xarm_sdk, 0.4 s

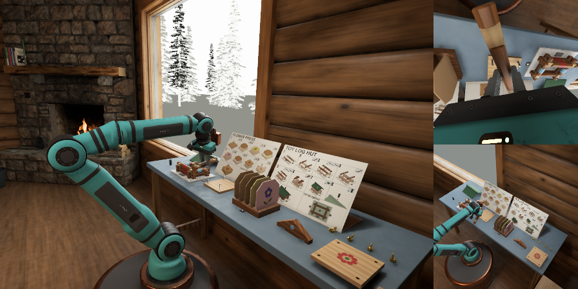R 297 20 182, 27 21 -94, -34 93 11, 23. Base. Camera -448 -938 540, 63 74 -21, 76 -64 3
arm.set_servo_cartesian([297.0, 19.7, 181.8, 173.3, 18.7, -162.2])
arm.set_gripper_position(180)
base.move(0.0, 0.0, 0.0)

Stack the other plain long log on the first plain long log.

arm.set_servo_cartesian([346.3, 108.8, 166.7, 172.9, 19.2, -138.3])
arm.set_gripper_position(0)
